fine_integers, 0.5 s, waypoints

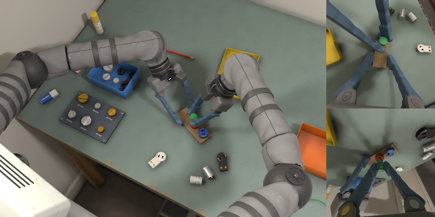R 526 -23 58, -35 40 -85, -75 -66 0, 19. L 537 18 20, -22 -53 -82, -92 38 0, 42. Camera 45 -366 1238, 34 33 -88, 52 -84 -11
52557,-2334,5757,-25677,11645,7337,1894,53668,1816,2012,14409,-21527,4580,4227

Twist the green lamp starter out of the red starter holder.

52905,-2378,6245,-25685,11702,7353,0,53675,1910,1968,14557,-21525,4533,5742
